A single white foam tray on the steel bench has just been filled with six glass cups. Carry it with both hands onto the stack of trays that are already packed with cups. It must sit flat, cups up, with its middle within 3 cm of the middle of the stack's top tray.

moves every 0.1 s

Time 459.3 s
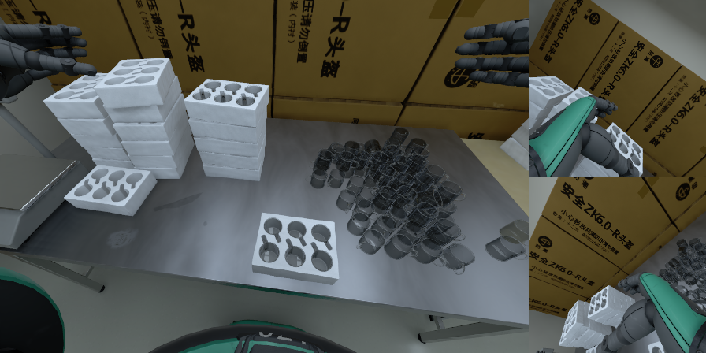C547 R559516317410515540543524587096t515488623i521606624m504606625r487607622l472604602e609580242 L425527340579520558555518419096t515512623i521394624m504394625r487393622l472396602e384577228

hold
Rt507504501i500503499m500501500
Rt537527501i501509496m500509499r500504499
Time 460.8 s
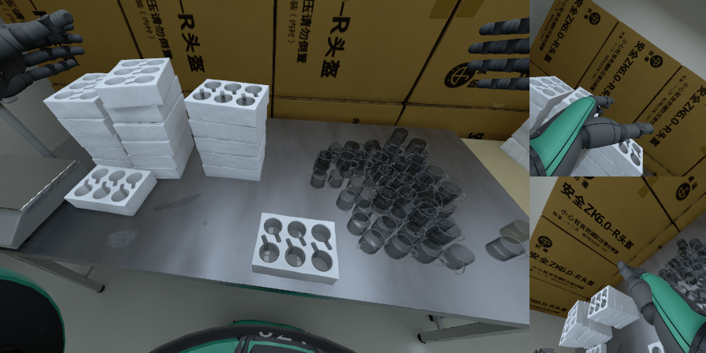C547 R559516317410515540543524587028t556604575i527640601m505655601r483645597l460623585e609580242 L425527340579520558555518419072t574458611i524372612m504369619r486377615l469393601e384577228

Rt501500500 Lt485441465i503485485m500479484r496480485l491484485
Rt499500500 Lt480471483m501492492r498491491l494490489
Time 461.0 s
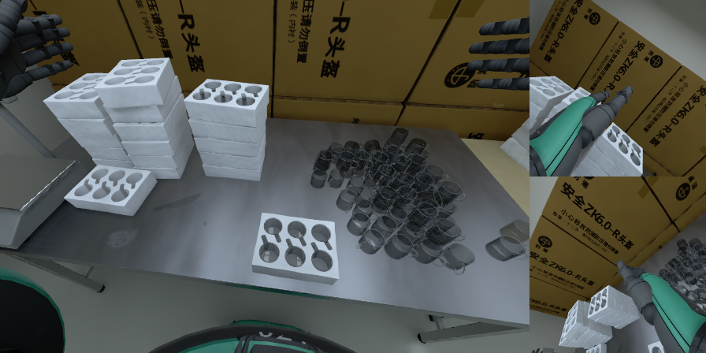C547 R559516317410515540543524587029t557603574i527640601m505655600r483645597l460623585e609580242 L425527340579520558555518418036t570407579i526361602m504350605r483359602l463382592e384577228

Lt488491496m501497497r499496495
Rt498501500 Lt493496498l499497496
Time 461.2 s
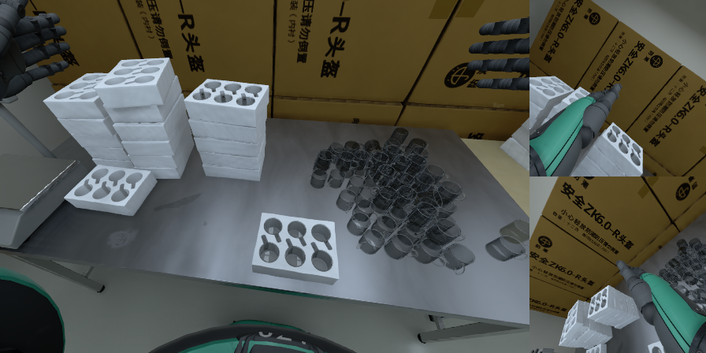C547 R559516317410515540543524587029t557603574i527640601m505655600r483645597l460623585e609580242 L425527340579520558555518419030t560399576i526360601m505347603r483357599l461380589e384577228

R501503501t500501500 L502503502499500500500m500499499l499497497
R503509502499500501500t499501500i500503496 L506509506498501499500
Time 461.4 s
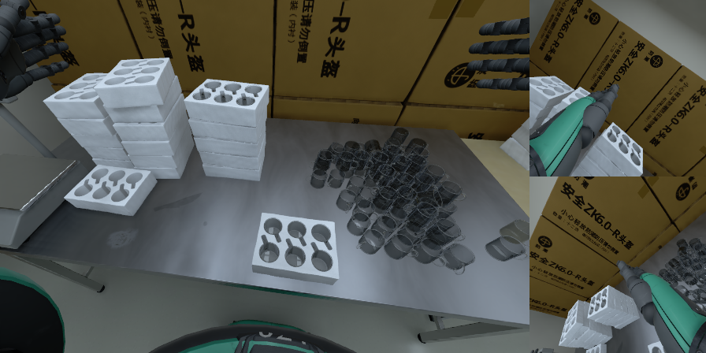C547 R559517317410515540543524587029t556604574i527640601m505655600r483645597l460623585e609580241 L425527340579520558555517418028t556397575i527360601m505347602r482355597l461379588e384577228

R505518504497499502500 L512518511496502499500l499498497
R506527506496498502500 L519526515494502498500l500498498
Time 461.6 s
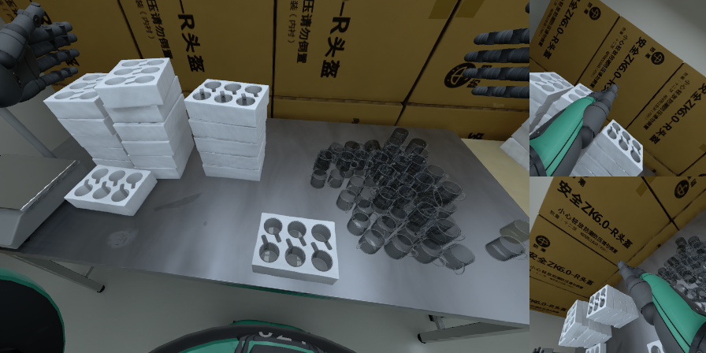C547 R560520318409515539542526587029t556604574i526640601m505655600r483645597l460623585e607583240 L428531342580521556554515417028t556396574i527360601m505346602r482355597l460377586e383576229

R506535506496498502500 L525533516492502497500l500500499
R505539504496499502500 L529537514492503497500
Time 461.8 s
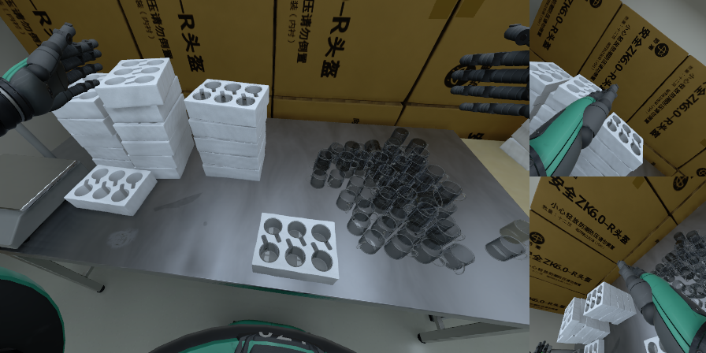C547 R562527319408515537540529587029t556604574i526640601m505655600r483645597l460623585e604587236 L433538346582522554553509416028t556396574i527360601m505346602r482355597l460377585e383575231

R504541501495499503500 L532538510492503497500
R502542498495498503500 L533538507491503497500e499499511
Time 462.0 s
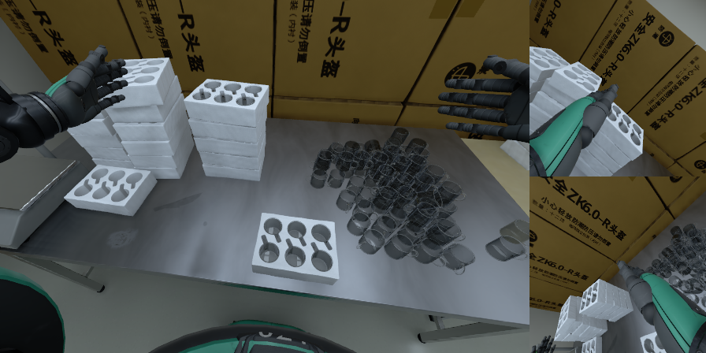C547 R563536320408514536539533586029t556604574i526640601m505655600r483645597l460623585e600592231 L440546348583523550551503414028t556396574i527360601m505346602r482355597l460377585e383576233

R500542497495498502500 L535538504491503497500e500501512
R498541496495498502500 L536538502491503497500
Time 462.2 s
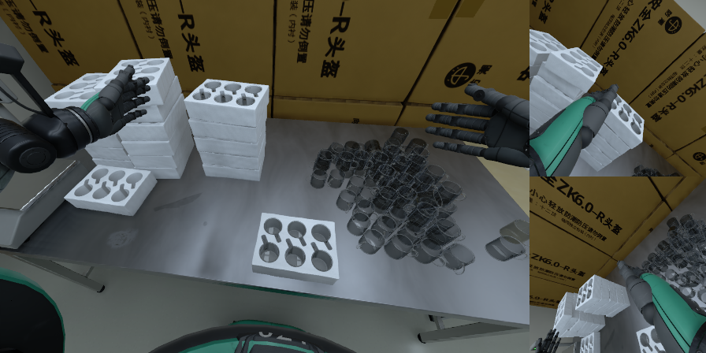C547 R563545319407513534537537585029t556604574i526640601m505655600r483645597l460623585e595596226 L447554349585524547549496413028t556396574i527360601m505346602r482355597l460377585e382576235

R497542494495498503500e475514475 L536537499491503497500i500497496
R496542492495498503500 L537536496491503498500
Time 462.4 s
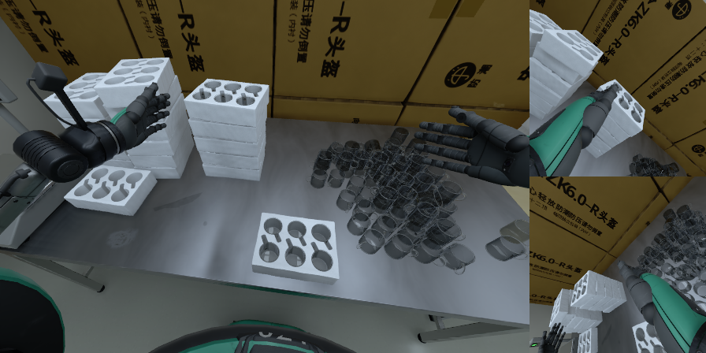C547 R562553318406512533535540585029t556604574i526640601m505655600r483645597l460623585e590599221 L455562349587525543547489412028t556396574i527360601m505346602r482355597l460377585e384578238

R494541490495498502500 L537536492491503498500
R493540488495498502500 L538536489491503497500
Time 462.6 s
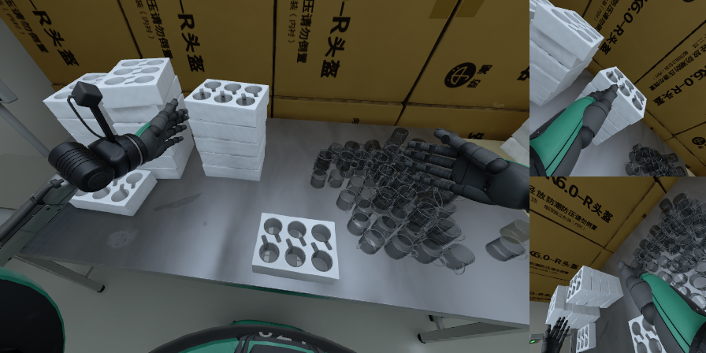C547 R561560316406512531533543584029t556604574i526640601m505655600r483645597l460623585e585600215 L461568348588526541545484412028t556396574i526360601m505346602r482355597l460377585e387582240

R492540487496498502500 L537535486491504497500
R492540487496499502500 L537535483491504497500
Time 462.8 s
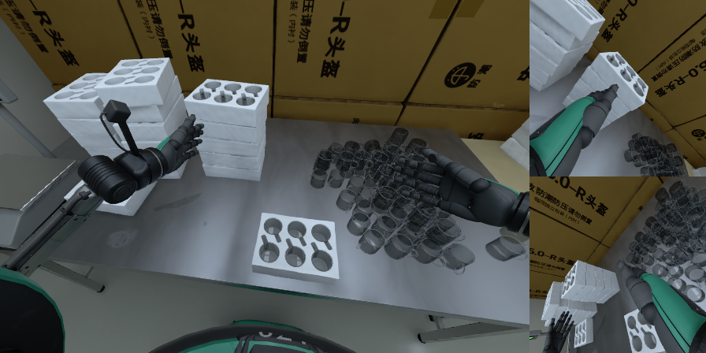C547 R560569314405511530531547583029t556604574i526640601m505655600r483645597l460623585e580601208 L469576345589526537543477413028t556396574i526360601m505346602r482355597l460377585e390586240

R491539486495499502500e476500475 L536535480490503497500e517517496
R490539485495498503500 L535535477490503497500
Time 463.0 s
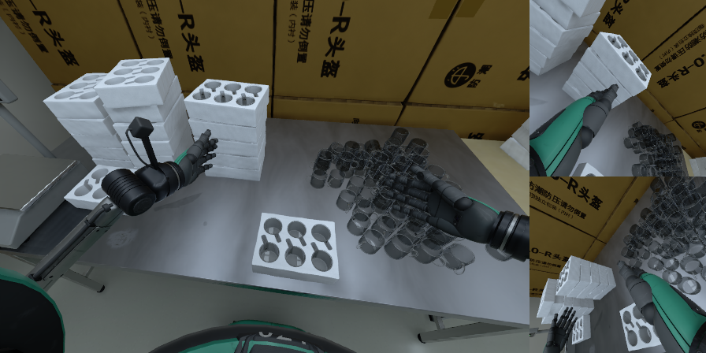C547 R557579310405510528529550581029t556604574i526640601m505655600r483645597l460623585e575601203 L479585340591526532539469414028t556396574i526360601m505346602r482355597l460377585e394590239

R490539485495498503500 L532535473490504497500
R489538485496498502500 L529535468490504497500
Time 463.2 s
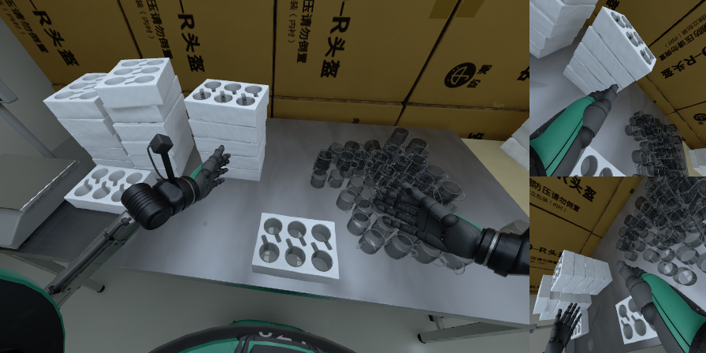C547 R556586308404509527527553580029t556604574i526640601m505655600r483645597l460623585e571601198 L484590336592526529537463415028t556396574i526360601m505346602r482355597l460377585e398593236

R489538485496498502500e496488475 L524534464490504497500
R490538484495498502500e499487476 L518534461491504497500
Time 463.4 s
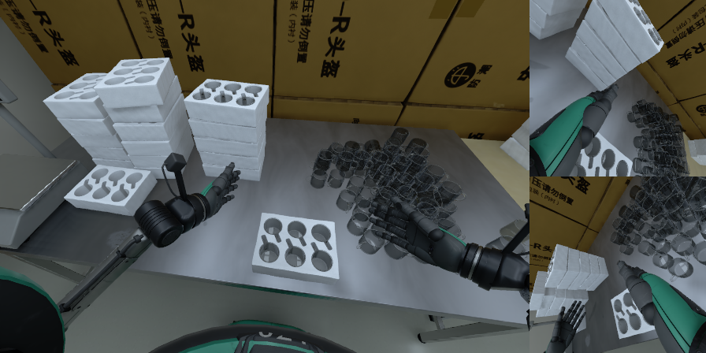C547 R553596304403508525525556579029t556604574i526640601m505655600r483645597l460623585e569599192 L491599327594526523533455417028t556396574i526360601m505346602r482355597l460377585e401594231

R490537484495498502500 L511534462491503497500
R490534485496499502500e493493485 L505532464492503497500
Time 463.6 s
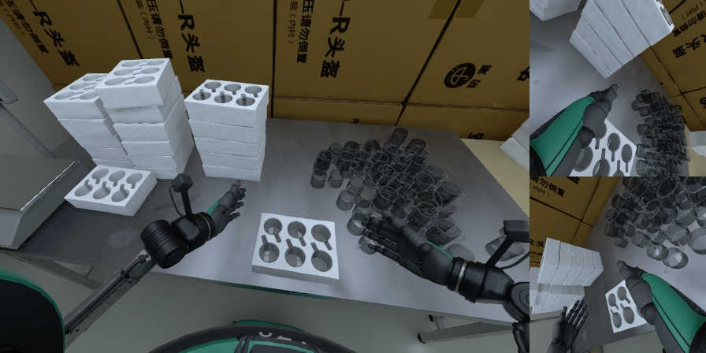C547 R551604301403507523523560577029t556604574i526640601m505655600r483645597l460623585e568597189 L494607319595525520530449420028t556396574i526360601m505346602r482355597l460377585e401593225

R491530488497499502500e503491486 L500528470493503498500
R493524490497499501500e506491489 L497523476494502499500
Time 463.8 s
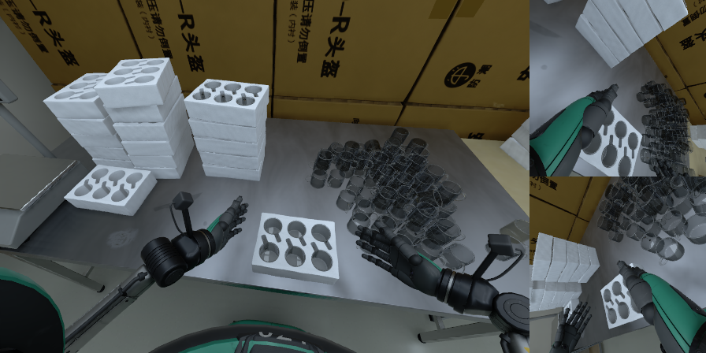C547 R549609298403506523522561576029t556604574i526640601m505655600r483645597l460623585e568595185 L494611313596524517528445421028t556396574i526360601m505346602r482355597l460377585e399591221

R495517492497499501500e502494494 L498516484496502499500
R497512495e499498497 L499511489497501499500
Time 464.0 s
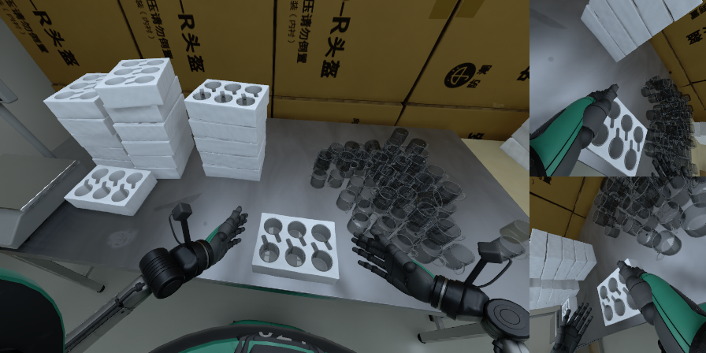C547 R548614296403506522520563575029t556604574i526640601m505655600r483645597l460623585e568593184 L494616308596524515526441423028t556396574i526360601m505346602r482355597l460377585e398589218

R498506498 L499506494
L499502498
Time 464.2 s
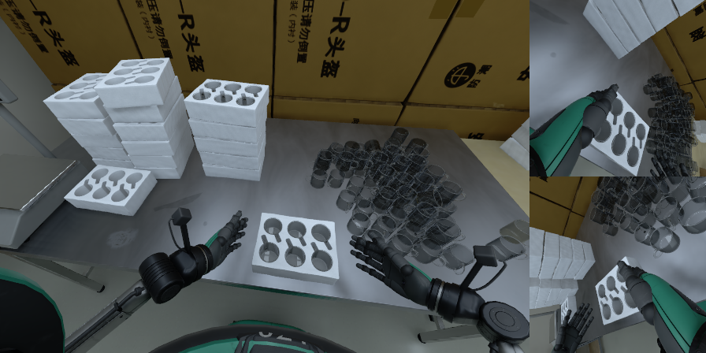C547 R547616295402506521520564574029t556604574i526640601m505655600r483645597l460623585e568593184 L494618306596523514526440424028t556396574i526360601m505346602r482355597l460377585e397588217

R500500500
hold
hold
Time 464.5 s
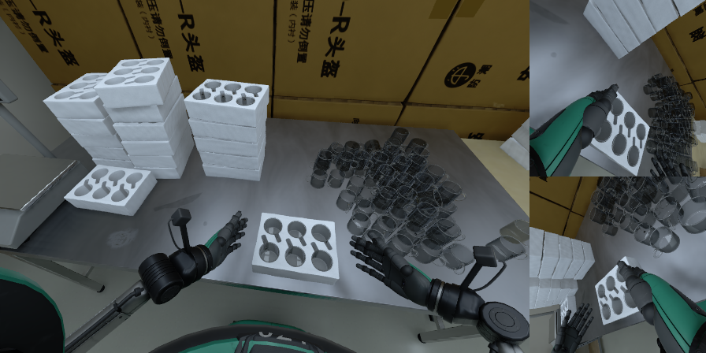C547 R547616295402506521520564574029t556604574i526640601m505655600r483645597l460623585e568593183 L494618306596523514526440424028t556396574i526360601m505346602r482355597l460377585e397588217

R500505500 L500506500500501500500
R500515500 L501515500
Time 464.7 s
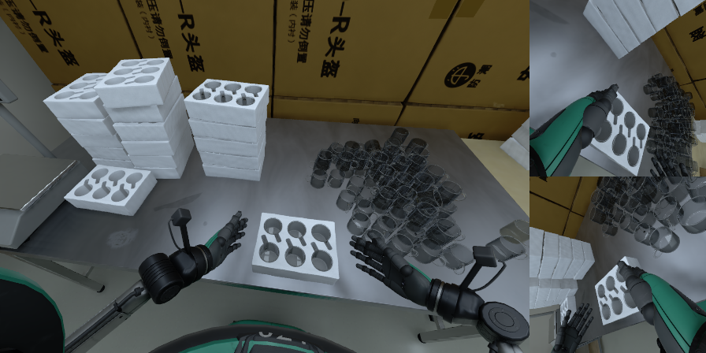C547 R547617295402506521520564574029t556604574i526640601m505655600r483645597l460623585e568593184 L494619306596523514525440424028t556396574i526360601m505346602r482355597l460377585e397588218

R499524500500500501500 L502524500
R497528501 L504528500
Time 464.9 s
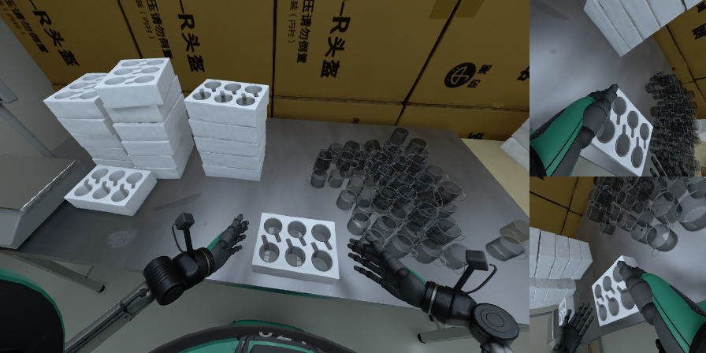C547 R547622295402505521520564574029t556604574i526640601m505655600r483645597l460623585e567594184 L494624306596523513525440424028t556396574i526360601m505346602r482355597l460377585e398589218

R494528501 L506528499
R492525501e505501503 L508525498
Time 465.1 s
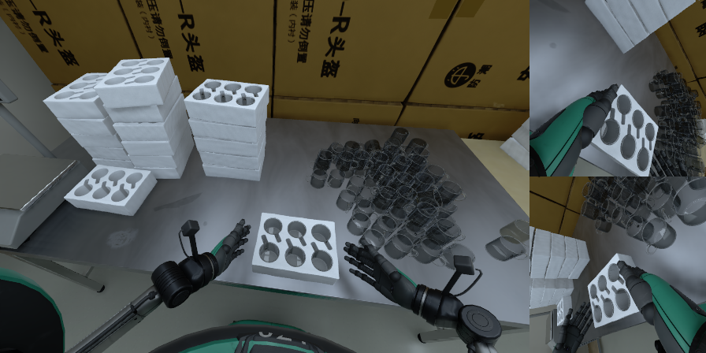C547 R546628295402505521519564574029t556604574i526640601m505655600r483645597l460623585e566595185 L495630306596523513525440424028t556396574i526360601m505346602r482355597l460377585e400590218

R490519501e508499501 L510519498
R489511501 L511512498
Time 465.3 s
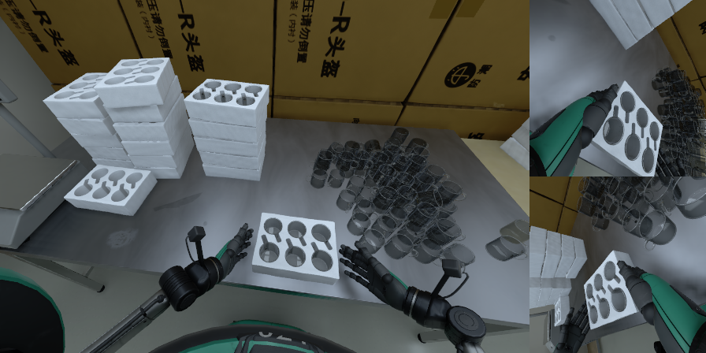C547 R544632296402505521519564574029t556604574i526640601m505655600r483645597l460623585e568595186 L497634306596523513525440424028t556396574i526360601m505346602r482355597l460377585e402592218

R488505502 L513505498
R486501501 L513501498
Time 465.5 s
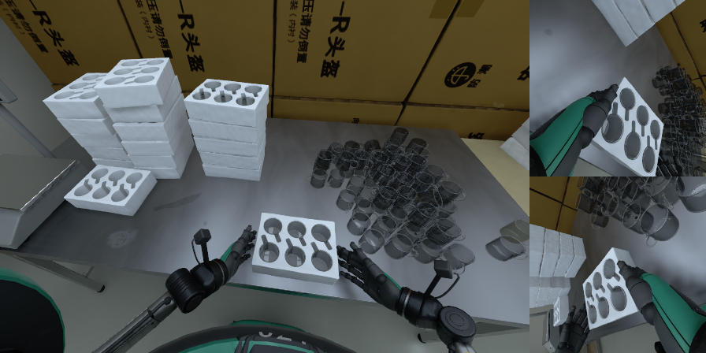C547 R541633296402505521519564574029t556604574i526640601m505655600r483645597l460623585e567595186 L500635305596523513525440424028t556396574i526360601m505346602r482355597l460377585e405594217

R486499500 L513500498
R485498498i501502497m500498502 L514500497i500498497e510505500
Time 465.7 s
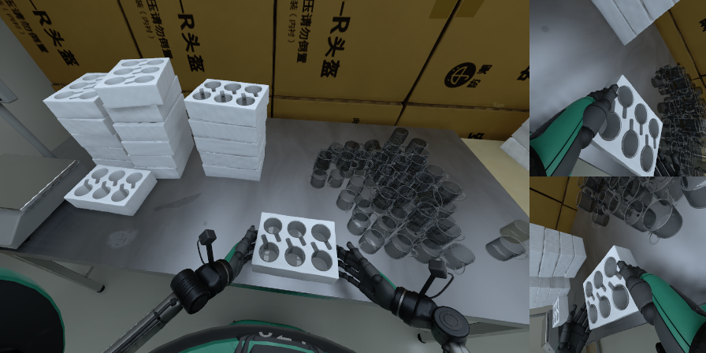C547 R540633296403506522520564574030t556604574i526642599m505656599r483645597l460623585e566595185 L502635305596523514525440424030t556396574i526357598m505346601r482355597l460377585e408595216

R484498498i500501498m499498502 L515500497i500500499r500501502e508505502
R483498498i500500499 L515500497i500503503m499503504r500501502e507505503
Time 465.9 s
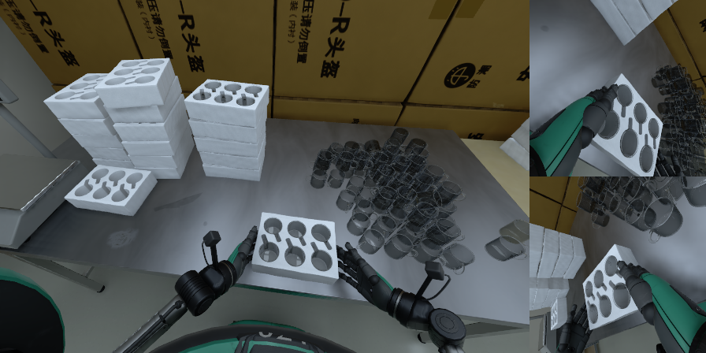C547 R538633296403508524523563574033t556604574i527646594m505659595r483648594l460623585e565594184 L504636305595525516528442424033t556396574i527354594m505343598r482353594l460377584e410596216

R485498498i500497503 L514500497i500504504l500500501e503504505
Ri500496504r499496505 Li500504504m499505506r500504505e498502508
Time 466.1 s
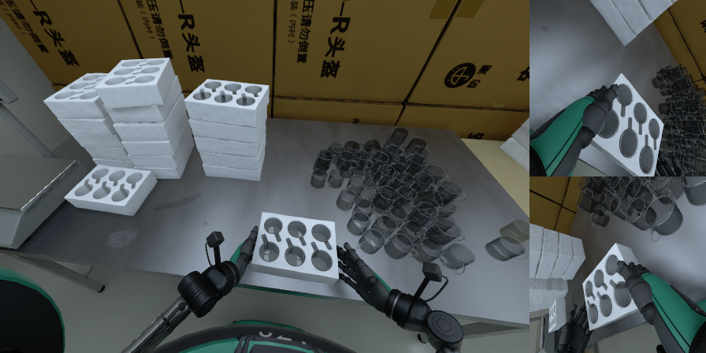C547 R537633296404509525525563574034t556604574i527647592m505660593r483649592l460623585e564594183 L504636305595527517529442424034t556396574i527353593m505343597r482352593l460376583e412597214

Ri500496504m499493508 Li500505505l500502503
Ri500495504m499491510r499495507 Li500505505m499506507
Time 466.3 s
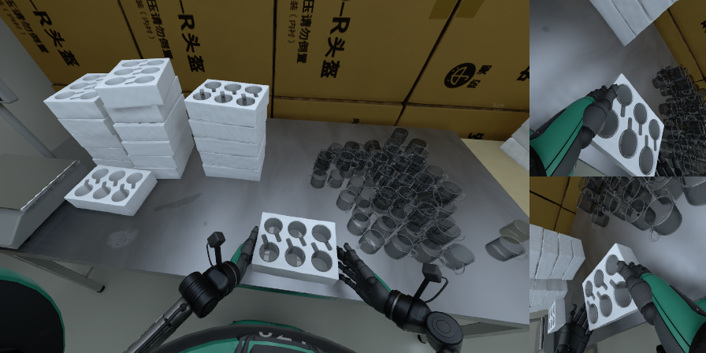C547 R537633296404509526526563573034t555604574i527647592m504660593r482649592l460623585e564593183 L505636305595527517530442424033t556396574i527353593m505343597r483352593l460375583e413597214

Ri501494505m499491511r499494507 Li500506505m499507508r500505506l500503503
R489495500i501495504m499490513r499493508 L509495497m499508509r499506507l500503503
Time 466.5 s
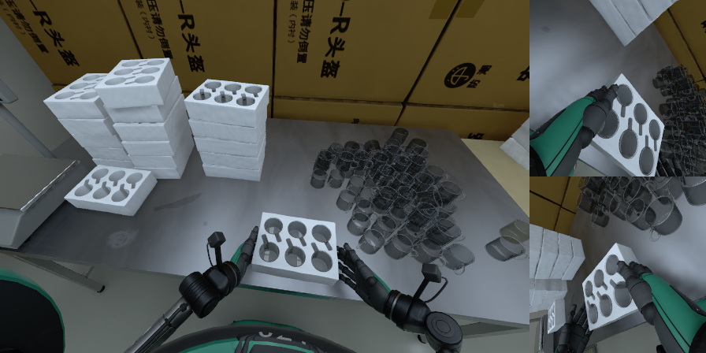C547 R537633296404510526526563573034t555604574i527647591m504659593r482649592l460623585e564593183 L505636305595527517530442424033t556396574i527353593m505343598r483352594l460375583e413597214

R488488502i501493507m500489514 L508488499i500504503
R484477507i501494507m500488514r500492509 L503477505i501506505m499508509r500507508l500503504
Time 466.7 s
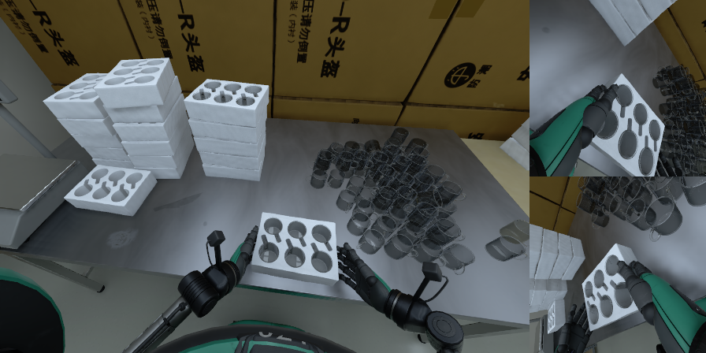C547 R536632296404510526526563573034t555604574i526646591m503659594r481649592l460623585e564593182 L504635305595528517530442425033t556396574i526354592m504343598r482352594l459376583e412597214

R477468514i502494507m501487515r501491510e503509513 L497466512i501505506m500509510
R474467518i502494508m501487515r501491510e500512517 L494465515i501505506r501508509l501504505
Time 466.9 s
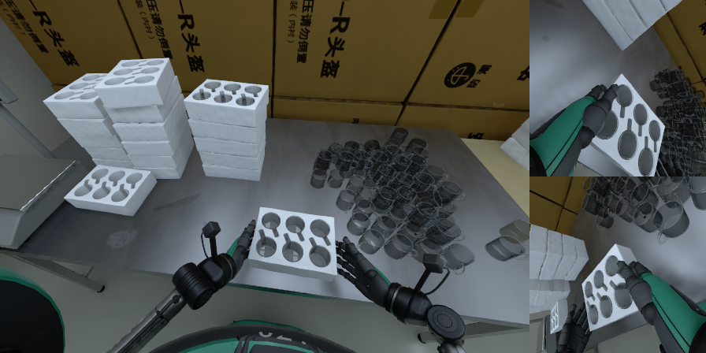C547 R534626298404510526526563573033t555604574i526645592m503658595r481648594l460623585e565594183 L502629308595528517530442425032t556396574i526354592m504344598r481352594l459376583e409596216

R474473517m501487515 L495471515i501505507m500510511r501509510l502503504
R479482512i502494508m501486516r501491510 L500481509500505494500
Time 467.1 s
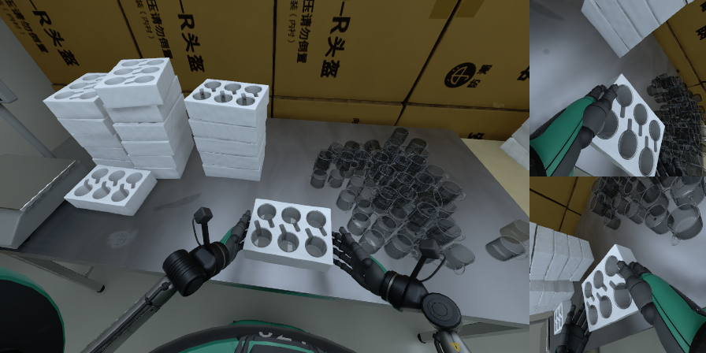C547 R531620302404510526527563573033t555604574i527645593m504658596r482647594l460623585e564596186 L499623312595528517531442425032t556396574i526354593m504344598r481353594l459376584e406595220

R485491505m501485516 L506490502i502506507m500510511r501510511
Ri501493508m501485517r501491510 Li502507508m501511512
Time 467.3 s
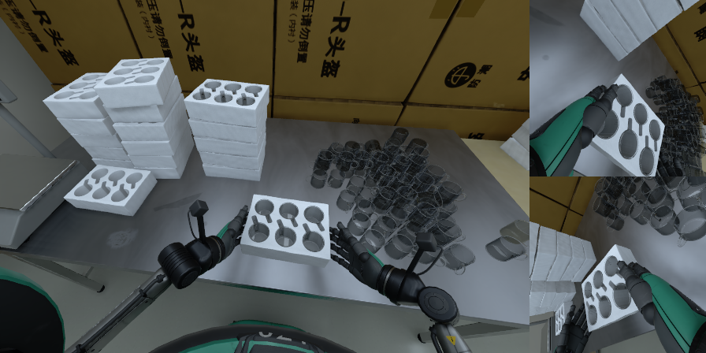C547 R530619303404510526527563573032t555604574i527645594m504657597r482646595l460623585e564596187 L497622313595528516530442424033t556396574i527354593m504344598r482353595l459376584e404595221

Ri501494506m501484517r501490510 Lr502511511
R487496499i501494507m501483518r501490510 Li501507508m501512513r502511511
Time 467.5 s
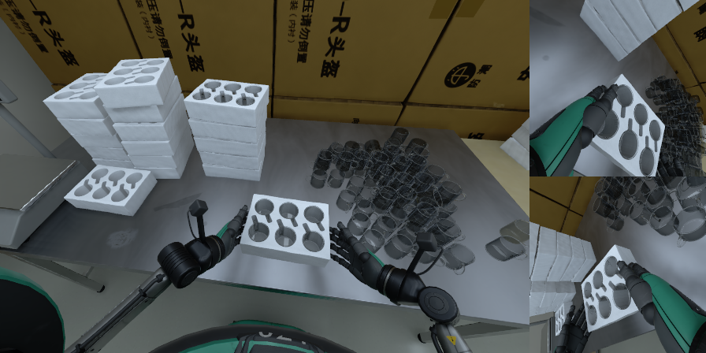C547 R530619303404511527527563573031t555604574i527644595m504657598r482646596l460623585e564596187 L497622313595528516530442424032t556396574i527355594m504344599r482353595l460376584e404595222

R487497500i501494507m501482518r501490510 Li501507508m500512513r501511511
R484492503500494506500i501494507m501482518 L509492499i501507508m500513513r501511512
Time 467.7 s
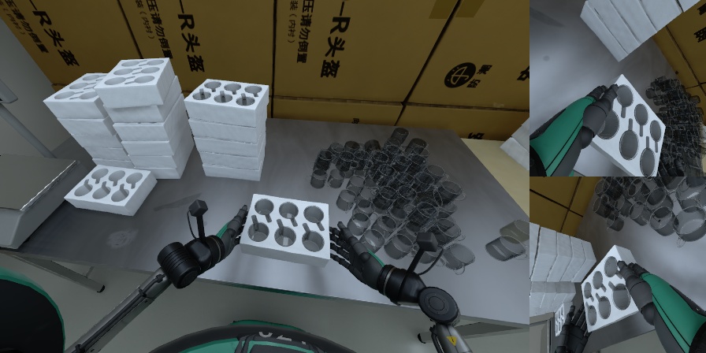C547 R530618303404511527528563573031t555604574i527644596m504656599r482645597l460623585e564596187 L497622313595528517530442424032t556396574i527355594m504345600r482354596l460376585e404595221

R481485506m501481518 L506485503i501507509m500513514
R475475512e512509519 L500474508i501507508m500514514r501512512l501503502
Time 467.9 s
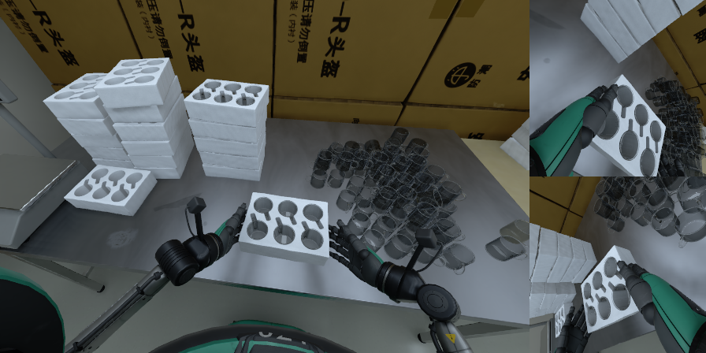C547 R529616305405512528528563572030t555604574i527643597m504655600r482644598l460623585e564597188 L496620315594528517531442425031t556396574i527355595m504345600r482354596l460377585e403594222

R470466517m501481518e516512526 L495465513i501508509r501511511
R466459521m501480518r502492509e508516533 L492457518m500513513l501504503
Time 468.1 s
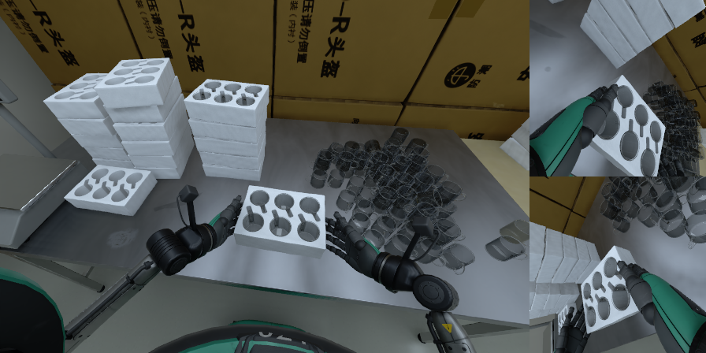C547 R526610308405512528529563572030t555604574i527643597m504655600r482644598l460623585e567598191 L492613318594528517531442425031t556396574i527356596m504346601r482355597l460378585e400593226

R463455522501494507500e497519539 L491453520m500513513r501511511
R462453522m502480518r502493508e498518545 L489451520499506493500l501502502
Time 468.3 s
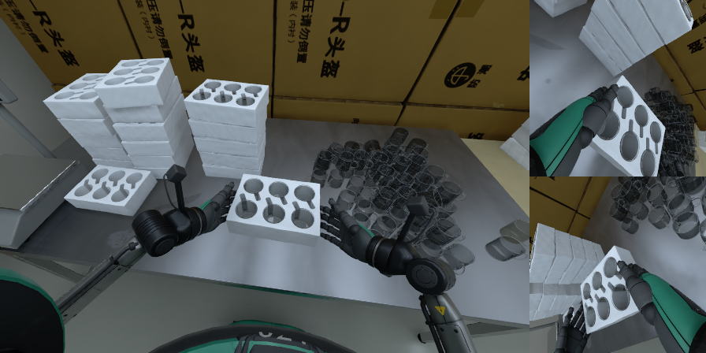C547 R521602313405512528529564571029t555604574i527643597m504655601r482644599l460623585e566602198 L488605323594528517531442425030t556396574i527356596m504346602r482355597l460378585e395590232

R463452522m502479518r502491508e507515550 L489451519499507493500i500508508l501501501
R463451520502494507500i501496505r501493507e504512554 L490450517
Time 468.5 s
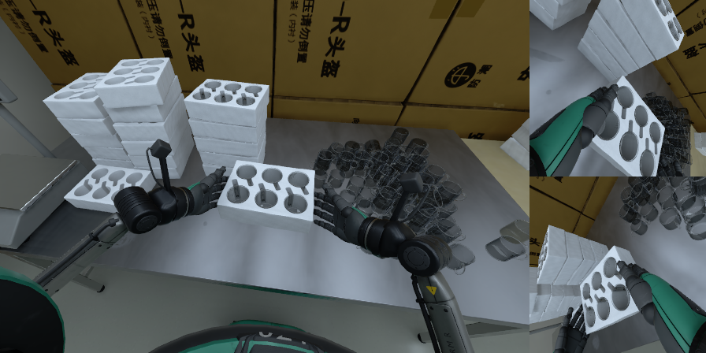C547 R516592317405511529529564571029t555604574i527643598m504654601r483644599l460623585e567605207 L483595328594528516531442425030t556396574i527356596m504346602r482355597l461378585e390585238

R463451519i501496504m501479518e505509558 L491450516500507494500m500513512
R463450517502494507500e502505561 L490450515500508494500l500501502
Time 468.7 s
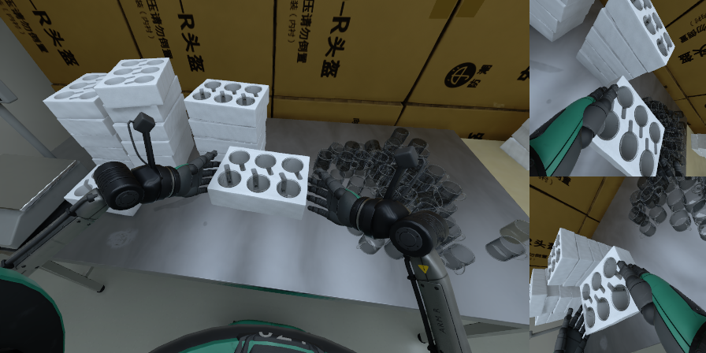C547 R511583321405511530530564571029t555604574i527643598m504654601r483644599l460623585e567607218 L478586332594529516530442424030t556396574i527356597m504346602r482355597l461378585e386581244

R463449516i501497503r501493506e505499564 L490449514
R463448516502493506500e504492566 L490450513499507493500m500513512
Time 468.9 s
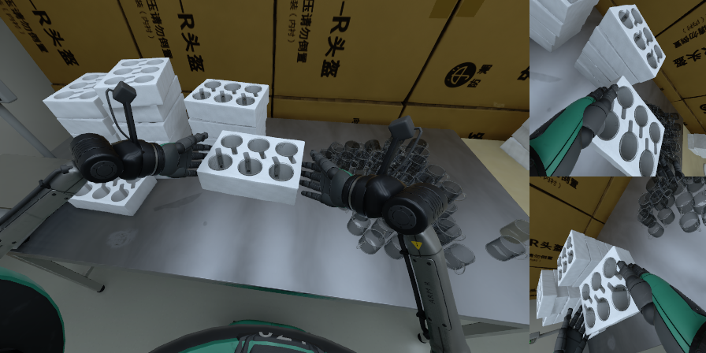C547 R506573325406511531531564570029t555604574i527643598m504654601r482644599l460623585e568607231 L473575336595529515529442424030t556396574i527356597m504346601r482355597l460377585e383575248

R464449515502494506500m501479519r501494505e504486567 L490450512499508493500l501503504
R464449516r501494506e504479566 L491450514r502512511l501504504
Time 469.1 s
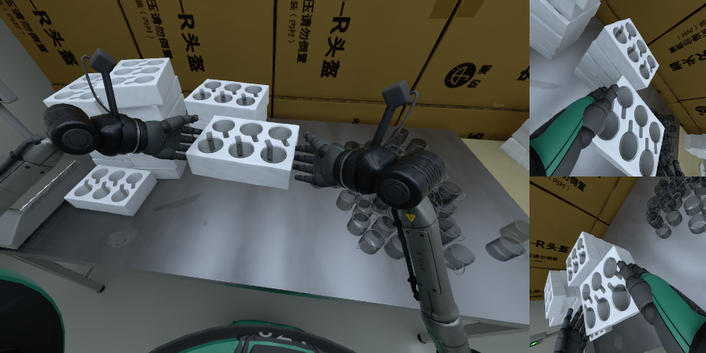C547 R502563329406511533532564570030t555604574i527643597m504655600r482644598l460623585e570604246 L469566340595528514528442424030t556396574i527356597m504346601r482355597l460378585e381571253

R465452519502493507500m501478520r501494506e507471564 L491452517499508494500m501514513l501503503
R467455525502493507500i500496504e503466559 L492455522l500502503
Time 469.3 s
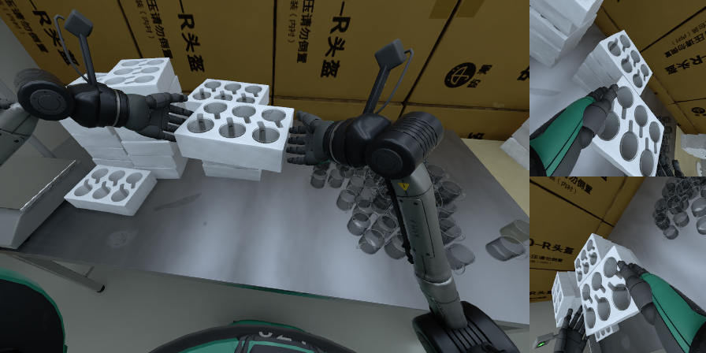C547 R497553333406511534533563570030t555604574i527644596m504655600r483645597l460623585e572598260 L464556345595529512528442424030t556396574i527357597m504347602r482356598l461378586e380566258

R467460531502493506500e502463552 L493461529500508493500
R469468539502493506500r501493507e501463543 L496471536l500502502
